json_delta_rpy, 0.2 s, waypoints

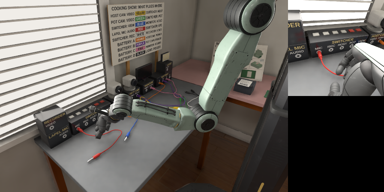R 559 275 64, 28 36 -89, 69 -72 -8, 11, tips 22 35 128, 23 77 130, 8 53 89, -14 49 79. Base. Camera 24 727 635, 46 -75 -48, -85 -53 1

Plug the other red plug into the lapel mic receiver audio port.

{"arm": {"position": {"x": -57.8, "y": 3.8, "z": -7.3}, "rotation": {"roll": -2.0, "pitch": -3.5, "yaw": 24.5}, "thumb": {"thumb_x": 0.5, "thumb_y": -0.7, "thumb_z": 0.1}, "index": {"index_x": -0.2, "index_y": 1.0, "index_z": 0.0}, "middle": {"middle_x": 0.0, "middle_y": -0.7, "middle_z": -0.4}, "ring": {"ring_x": 0.0, "ring_y": 0.0, "ring_z": -0.3}}, "base": {"forward": -0.2, "left": 0.0, "turn_left": 0.0}}
